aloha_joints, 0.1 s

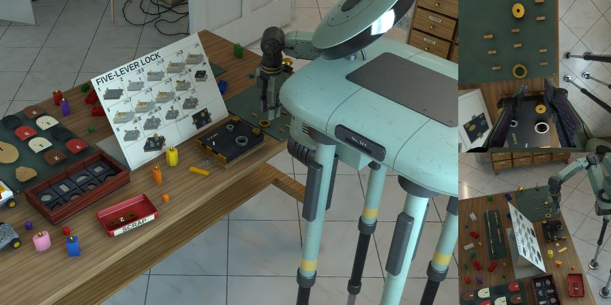R joints 97 107 -72 130 -66 92 132, 527 -155 898, 0 1 -100, -100 10 0, 36. Torso joints 582. Base. Camera -488 1015 1960, 56 -54 -63, -70 -71 0
[1.689, 1.861, -1.257, 2.271, -1.145, 1.609, 2.306, 0.30, 0.582, 0.000, 0.000, 0.000]

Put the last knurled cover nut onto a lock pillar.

[1.740, 1.782, -1.293, 2.175, -1.241, 1.667, 1.907, 0.30, 0.582, 0.000, 0.000, 0.000]
